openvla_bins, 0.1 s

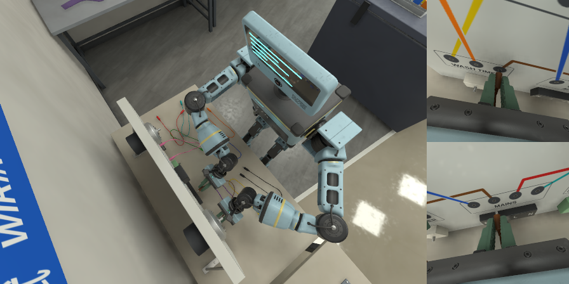R -55 227 967, -59 66 46, -59 -75 30, 11. L 20 368 914, -58 66 49, -60 -75 30, 12. Base. Camera 1133, -1 -37 -93

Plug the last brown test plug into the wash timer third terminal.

128 128 128 128 128 128 0 126 130 127 128 128 128 0 128 128 128
